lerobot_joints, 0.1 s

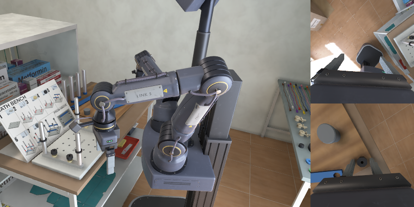R joints 62 60 -37 46 37 56 -44, 231 -794 746, 8 -9 -99, -72 -69 0, 46. L joints -9 -11 -19 112 -24 76 21, 299 346 1065, 0 0 -100, 43 -90 0, 110. Torso joints 503. Base. Camera 188 979 1618, -5 -88 -47, -100 1 8
{"right_j1.pos": 61.8, "right_j2.pos": 60.5, "right_j3.pos": -36.8, "right_j4.pos": 46.1, "right_j5.pos": 36.6, "right_j6.pos": 55.6, "right_j7.pos": -44.3, "right_grip.pos": 41, "left_j1.pos": -8.9, "left_j2.pos": -11.2, "left_j3.pos": -18.6, "left_j4.pos": 112.0, "left_j5.pos": -24.2, "left_j6.pos": 76.2, "left_j7.pos": 21.2, "left_grip.pos": 100, "t1.pos": 503.1, "forward.pos": 0.0, "left.pos": 0.0, "turn_left.pos": 0.0}

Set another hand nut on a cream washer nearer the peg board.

{"right_j1.pos": 61.8, "right_j2.pos": 60.5, "right_j3.pos": -36.8, "right_j4.pos": 46.1, "right_j5.pos": 36.6, "right_j6.pos": 55.7, "right_j7.pos": -44.3, "right_grip.pos": 5, "left_j1.pos": -8.9, "left_j2.pos": -11.2, "left_j3.pos": -18.6, "left_j4.pos": 112.0, "left_j5.pos": -24.2, "left_j6.pos": 76.2, "left_j7.pos": 21.2, "left_grip.pos": 100, "t1.pos": 503.1, "forward.pos": 0.0, "left.pos": 0.1, "turn_left.pos": 0.0}
